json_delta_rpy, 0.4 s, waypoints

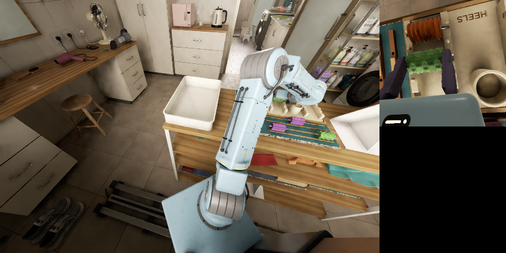R 320 -578 77, 59 -50 -63, -64 -77 0, 55. Base. Camera 11 151 493, 60 -28 -75, -43 -91 0

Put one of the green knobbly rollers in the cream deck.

{"arm": {"position": {"x": 0.0, "y": 0.0, "z": -12.0}, "rotation": {"roll": 0.3, "pitch": 0.5, "yaw": 0.5}, "grip": 0.63}}
